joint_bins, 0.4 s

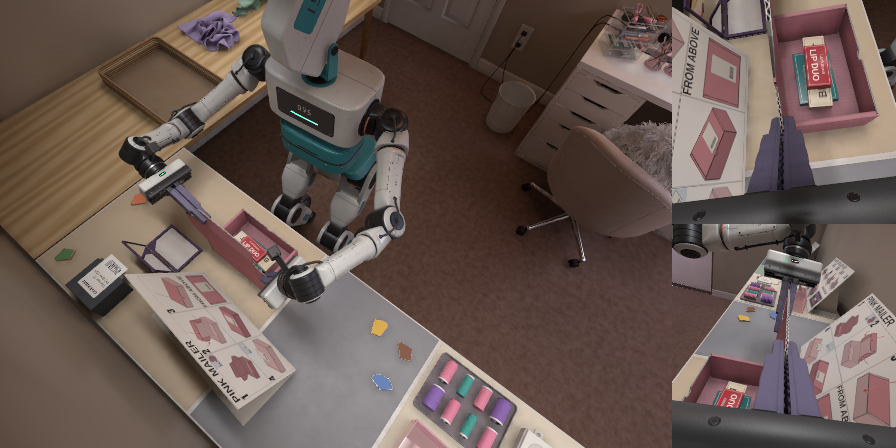R joints 56 27 -27 83 -75 74 -52, 564 -34 262, 13 96 -26, 99 -11 10, 2. L joints 81 29 -50 53 -85 103 -70, 590 176 174, -5 -56 -83, -99 10 -1, 2. Torso joints 290. Base. Camera 813 474 1132, -43 -21 -88, -53 85 6

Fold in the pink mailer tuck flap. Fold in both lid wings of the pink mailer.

109 135 134 160 115 109 90 0 128 128 128 128 128 128 128 0 128 128 128 128
